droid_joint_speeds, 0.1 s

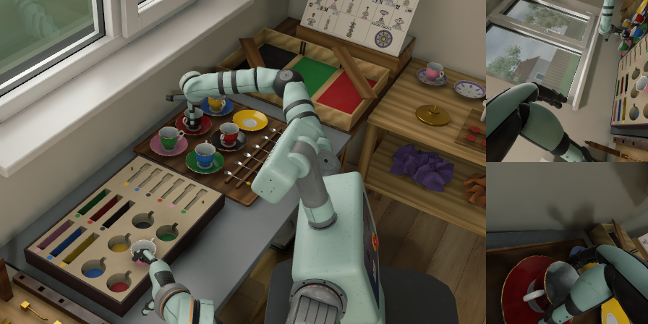R joints 129 97 -121 81 101 -93 126, 561 -613 59, 0 0 -100, 5 -100 0, 78, tips 12 -6 105, 20 85 105, 5 85 105. L joints 29 88 49 113 143 -81 -5, 471 309 330, 58 -26 -77, -31 81 -50, 81, tips 13 10 103, 18 -89 104, 3 -90 105. Torso joints 71. Camera 241 1026 1259, 7 -77 -64, -99 -15 7

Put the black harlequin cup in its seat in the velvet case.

[0.00, 0.00, 0.00, 0.00, 0.00, 0.00, 0.00, 0.04, 0.000, 0.010, -0.001, 0.000, -0.020, 0.000, 0.000, -0.016, 0.000, 0.00, 0.00, 0.00, 0.00, 0.00, 0.00, 0.00, 0.00, 0.000, 0.000, 0.000, 0.000, 0.000, 0.000, 0.000, 0.000, 0.000, 0.000]
